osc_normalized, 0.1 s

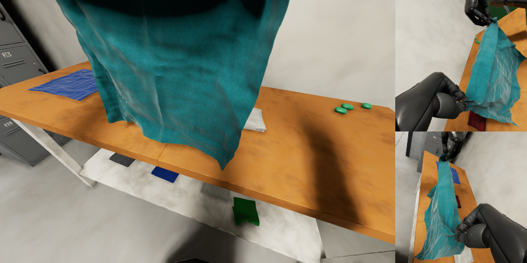R 399 -105 1265, 2 1 -100, 88 47 3, 0, tips 13 41 125, 21 51 126, 1 50 126, -13 47 122, -27 49 109. L 547 172 1273, 23 -12 -97, -24 96 -17, 0, tips 16 -41 125, 21 -51 126, 3 -46 125, -12 -47 121, -27 -49 110. Head -10 30. Camera 204 -15 1212, 71 -15 -69, -16 -99 4

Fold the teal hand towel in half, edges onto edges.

[0.013, -0.004, -0.075, 0.007, -0.001, -0.007, 1.00, 0.000, 0.000, 0.000, 0.000, 0.000, 0.000, 0.000, 0.000, 0.000, 0.000, 0.000, 0.000, 0.000, 0.000, 0.000, 0.009, -0.008, -0.078, 0.000, 0.000, 0.000, 1.00, 0.000, 0.000, 0.000, 0.000, 0.000, 0.000, 0.000, 0.000, 0.000, 0.000, 0.000, 0.000, 0.000, 0.000, 0.000, 0.000, 0.000]
